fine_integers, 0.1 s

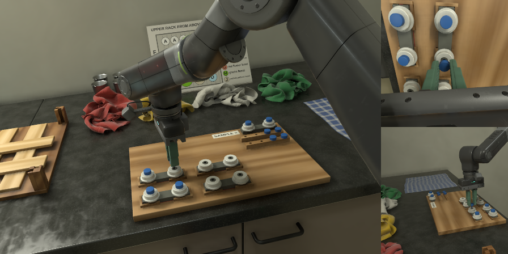R 555 415 934, 0 0 -100, 94 35 0, 17. Base. Camera -99 319 1375, 88 6 -48, 3 -100 -8
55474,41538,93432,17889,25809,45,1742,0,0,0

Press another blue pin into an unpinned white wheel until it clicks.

55439,41478,92824,17890,25812,43,32,4,-1,-4
